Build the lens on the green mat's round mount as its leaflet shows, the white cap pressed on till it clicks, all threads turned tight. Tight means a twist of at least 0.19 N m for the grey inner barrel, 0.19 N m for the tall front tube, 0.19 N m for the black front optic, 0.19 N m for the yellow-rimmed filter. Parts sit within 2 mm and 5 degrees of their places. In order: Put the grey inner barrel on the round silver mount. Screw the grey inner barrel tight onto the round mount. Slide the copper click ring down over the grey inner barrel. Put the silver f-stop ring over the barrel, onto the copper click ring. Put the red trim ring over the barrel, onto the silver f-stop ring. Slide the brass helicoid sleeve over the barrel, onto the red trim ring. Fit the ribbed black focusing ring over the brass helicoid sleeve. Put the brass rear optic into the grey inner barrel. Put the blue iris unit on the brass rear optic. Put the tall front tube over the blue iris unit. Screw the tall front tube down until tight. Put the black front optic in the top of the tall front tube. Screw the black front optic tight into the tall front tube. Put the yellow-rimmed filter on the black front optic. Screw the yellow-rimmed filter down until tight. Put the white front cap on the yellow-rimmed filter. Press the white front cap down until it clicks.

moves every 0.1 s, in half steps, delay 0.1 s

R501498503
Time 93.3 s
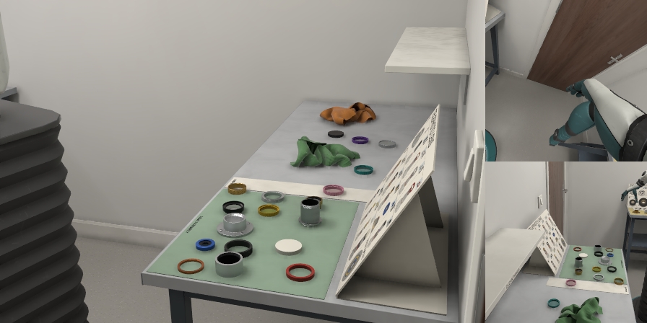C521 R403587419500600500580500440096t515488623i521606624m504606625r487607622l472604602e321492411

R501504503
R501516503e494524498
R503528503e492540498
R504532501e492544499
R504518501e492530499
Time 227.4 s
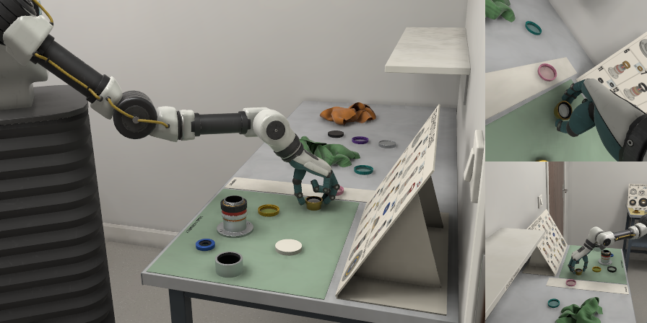C521 R540648573500600500599500516042t515518624i523575625m507575625r490540566l479539560e437588562

Rt500503500i500495500m500495500
Rt500499500i500495500m500498500
Rt500501500i500499500
Rt501510499i500496499m500496499r500500499l500500499
Rt501521496i499493498m499492497r500500497l501500497
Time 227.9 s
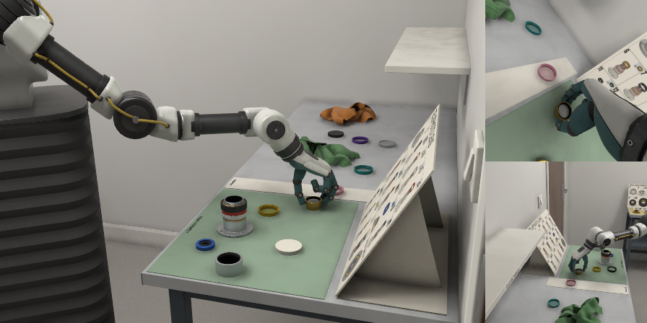C521 R540648573500600500599500516038t515518624i524571626m507572625r490540566l479539560e437588562

Rt502526493i499489497m499489496
R497488501t502523494r500500497l501501497
R497472501t502524494i499487497m500487496r500500497l501500497
R489452496l500500498
R475436488r500500497l500500498
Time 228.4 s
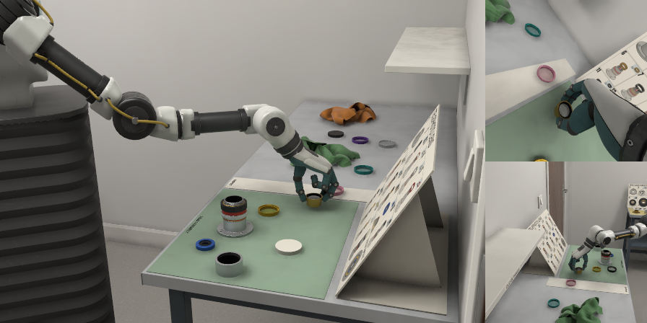C521 R540645573500600500599500516034t515522624i524570625m506572625r490540561l479540555e437588562

R454432475
R433436466r500501497l500501498
R419448457
R410458452501498503500
R406466451r499501498l500501498
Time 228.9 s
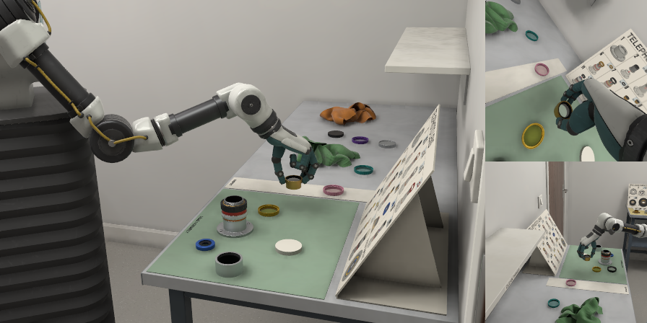C521 R525630564501600500599499516034t515521624i524570625m506571625r490541558l479540553e425599555

R403472450
R403480448
R405486449499498502500i498488497r500502499
R415492456
R433498466
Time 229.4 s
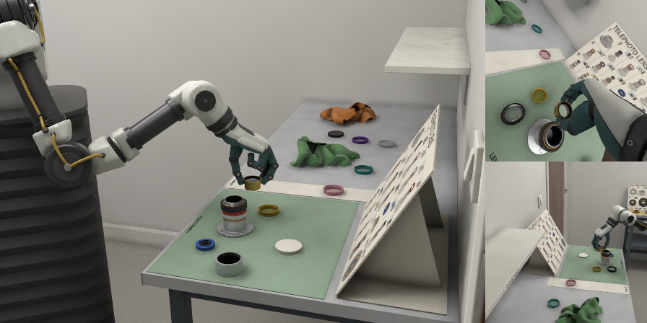C521 R501625550500600500599500517034t515521624i524570625m506571625r490542556l478541551e406607535

R453502476
R476506488500500500500
R492506498
hold
hold
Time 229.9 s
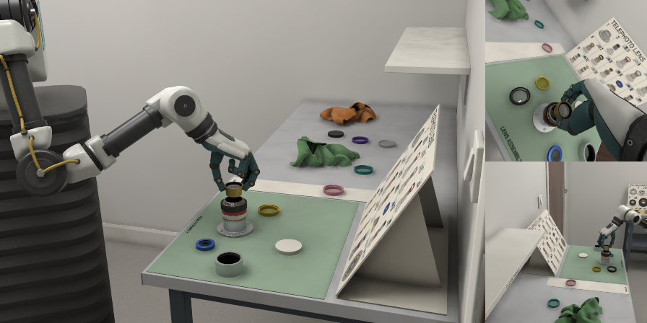C521 R492626546500600500599500517034t515521624i524570625m506571625r490543556l478541551e396607524

R497498501
hold
R497500501
R499504502501500503500
R497506501
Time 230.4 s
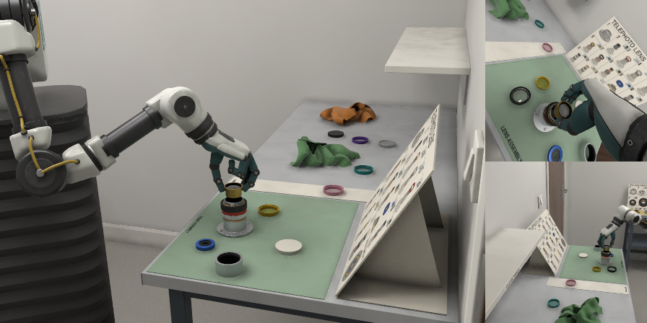C521 R492627546500600500599500517034t515521624i524570625m506571625r490543556l478541551e396607524

R499504502
R499504502
R499502504
R497504503
R499504502
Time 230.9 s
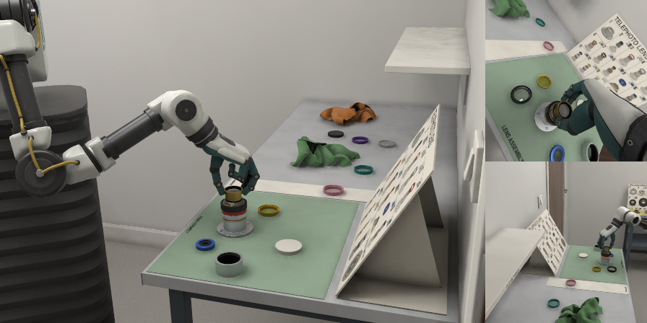C521 R492628546499600501599501517034t515521624i524570625m506571625r490543556l478541551e396607524

R499504502
R499506502
R499508502
R497508501
R497506501
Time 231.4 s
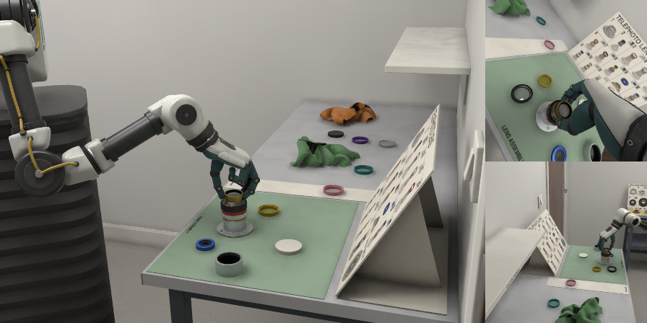C521 R492631546499600501599501517034t515521624i524570625m506571625r490543556l478541551e395607524

R499504502
R499502502
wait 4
R499500502
hold
hold
Rt501520495i498490498m500490498
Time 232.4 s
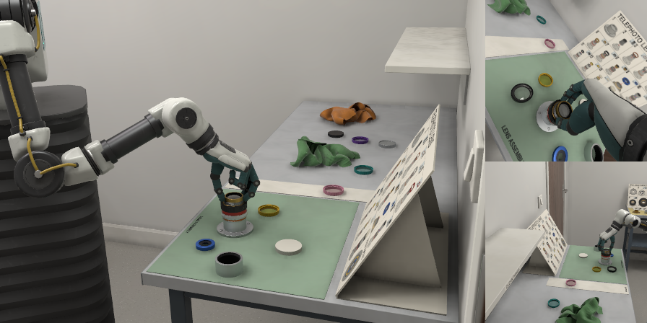C521 R492632546499600501599501517034t515522624i524570625m506571625r490543556l478541551e394608525

Rt500508498i499496499m500496499
Rt500499500i500501500m500501500
Rt500497500i500503500m500503500
Rt500496500i500505500m500505500
Rt500493500i500509500m500508500r500499502l501498502
Rt500494500m500509500r500498506l501498505
Rt500497500i500504500m500508500r500498504l500499504
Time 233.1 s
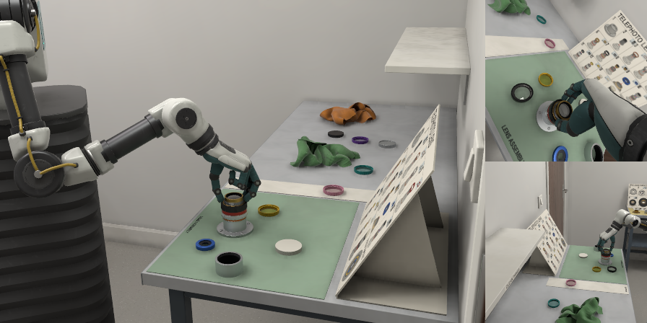C521 R492633546499600501599501517044t515516624i524576625m506576625r490543556l478541551e394608525

Rm500502500r500497504l500499503
Rm500498500r500498504l500500502
R499494502
R497482501m500498500l501500502
R494468498501500496500r500501502
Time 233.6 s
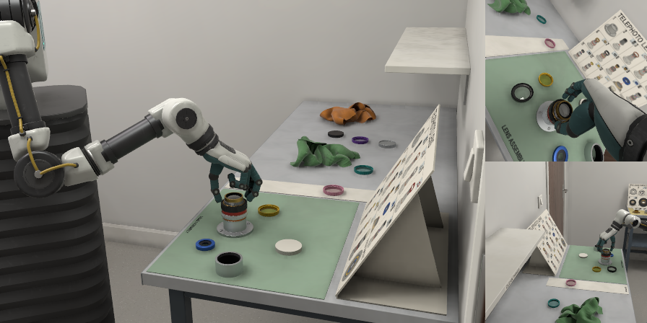C521 R492633546499600501599501517052t515513624i524580625m506581625r490539564l478539557e394608525

R475474479497506482500l500500502
R452492459491510468500l500500502
R438508451489514455500
R438516451489516448500r500500501
R449520463491512455500
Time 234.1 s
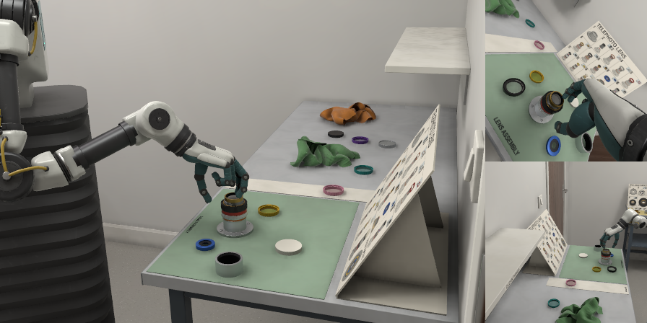C521 R485629538519598496598481511052t515513624i524580625m506580625r490540566l479539559e378605514

R464518476494508467500
R475518479495508471500
R477518480496508473500
R476524484497506476500
R478532484497504478500
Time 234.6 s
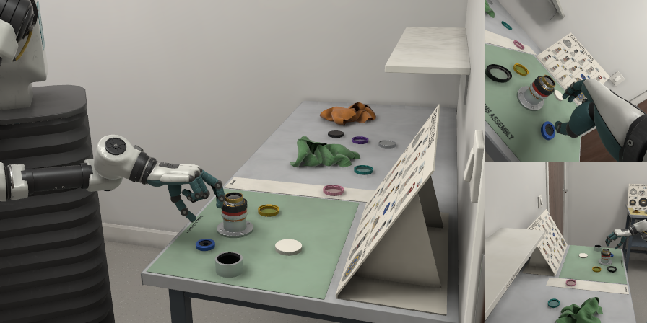C521 R476633530549586487587451504052t515513624i524580625m506580625r490540566l479539560e357598508

R482532490499502483500
R490518497
hold
hold
hold
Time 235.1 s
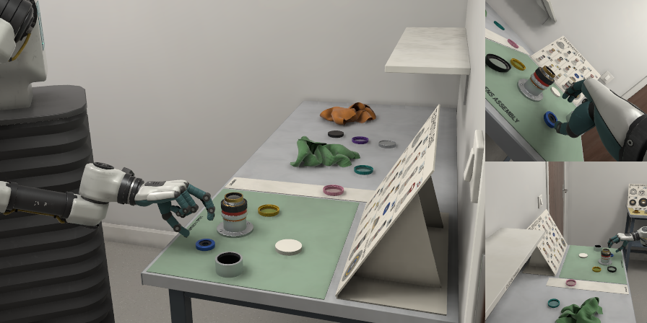C521 R473639527558580486581441503052t515513624i524580625m506580625r490540566l479539560e355594503

R501496503498500499500
R504498499499500504500
R511502497504502514500
R517504499507502523500
R515506500507500530500
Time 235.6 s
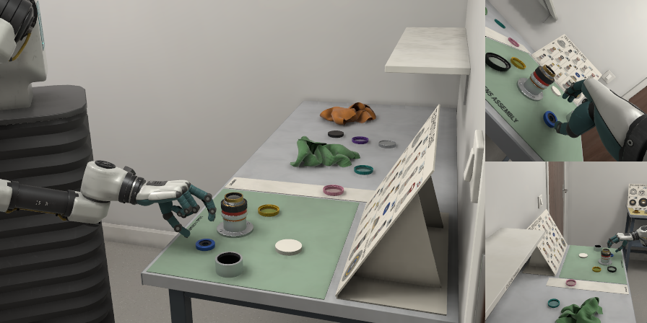C521 R473640526555582486583445502052t515513624i524580625m506580625r490540566l479539560e355595504

R512506502507500532500
R510506501507500532500
R513510500509500538500
R515514499512500548500
R512520502512498548500
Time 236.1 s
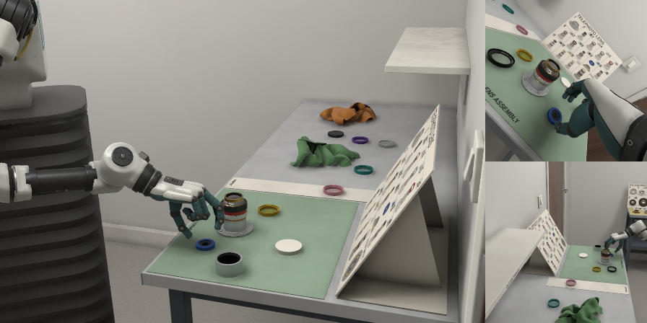C521 R476643526529595493596471498052t515513624i524580625m506580625r490540566l479539560e362599506

R508524502511498539500
R504524501507500525500
R501522503
R499518504
R499508502499500502500
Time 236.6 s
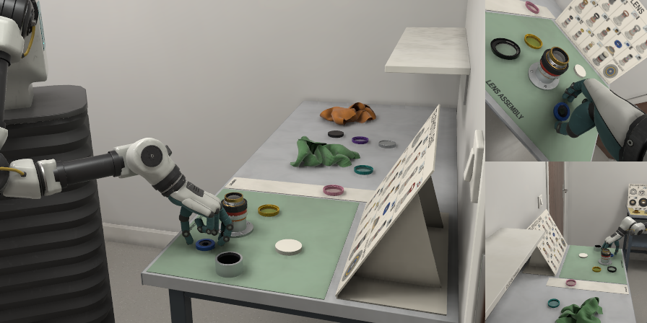C521 R477649526500600500600500498052t515513624i524580625m506580625r490540566l479539560e374600505

R499500502
hold
Rt500501500i500499500m501499500
Rt500505500i500495500m500495500
hold
Rt500505500i500495500m500495500
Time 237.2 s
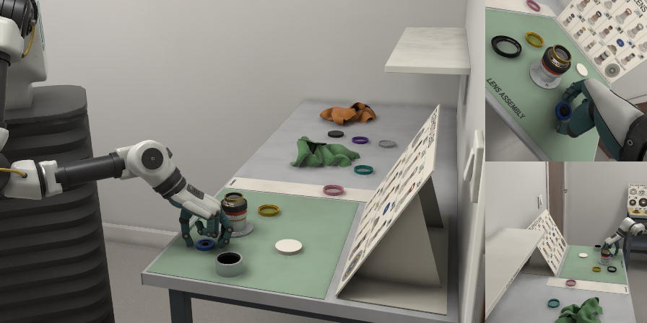C521 R477650526500600500600500498050t515515624i524580625m506579625r490540566l479539560e375600505

Rt500504500i500495500m500495500
Rt500504500i500495500m500496500
R497500501500500500500i500494500m500495500
Rt500499500m500501500
Ri499494500m500501500
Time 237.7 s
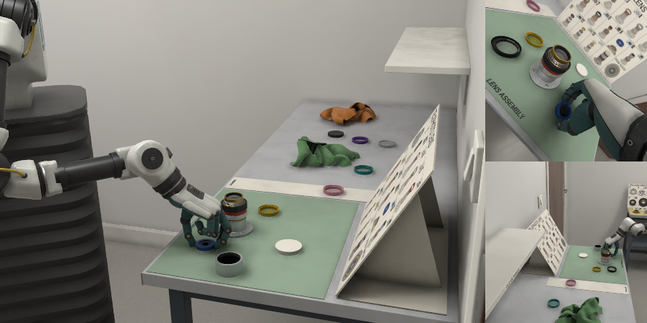C521 R477650526500600500600500498040t515519624i524575626m506573625r490540566l479539560e374600505

Ri500494500
Ri500494500
Ri500493499
R499502502i499492499
Rt500502500i499497499m500499500
